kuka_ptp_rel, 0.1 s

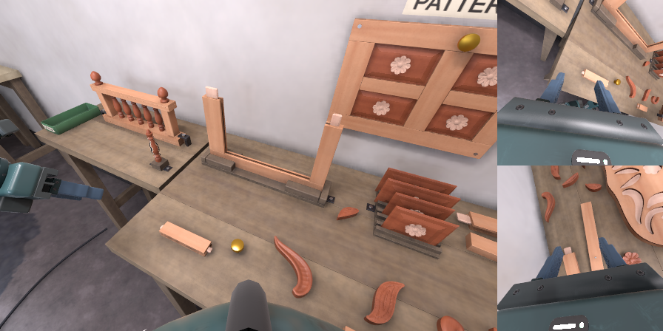R joints -18 116 -13 83 -96 80 121, 309 -701 180, -31 -54 -78, -85 52 -3, 68. L joints 0 53 23 126 -98 92 16, 392 321 176, 44 -44 -79, -26 -90 35, 58. Torso joints 348. Base. Head 0 42. Camera 113 0 503, 74 0 -67, 0 -100 0

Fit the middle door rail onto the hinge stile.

R: PTP_REL {A1 3.91, A2 -3.83, A3 -0.87, A4 -0.25, A5 -3.93, A6 2.81, A7 -0.87}
